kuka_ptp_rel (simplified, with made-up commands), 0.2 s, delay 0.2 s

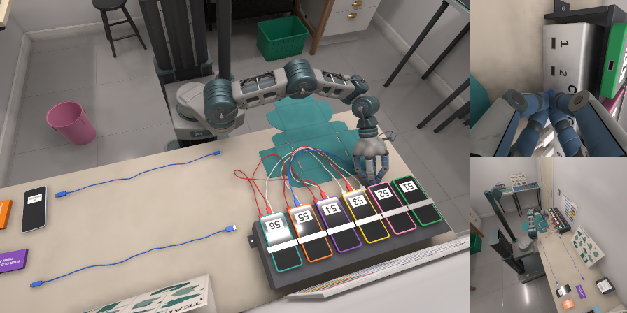R joints -26 -53 65 52 61 31 76, 566 537 864, 76 -1 -65, 45 -71 54, 1, tips 0 -9 159, 11 0 160, 0 10 160, -11 0 160. Torso joints 520. Base. Camera 779 -64 1668, -47 17 -86, 29 96 2

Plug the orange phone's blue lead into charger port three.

PTP_REL {A1 -0.08, A2 -0.03, A3 -0.03, A4 0.02, A5 0.10, A6 0.03, A7 0.02}
GRIP(17.1)
SET_thumb({thumb_x 0.0, thumb_y -9.3, thumb_z 0.6})
SET_index({index_x 11.5, index_y 0.0, index_z 1.6})
SET_middle({middle_x 0.0, middle_y 11.5, middle_z 1.7})
SET_ring({ring_x -11.7, ring_y 0.0, ring_z 1.6})
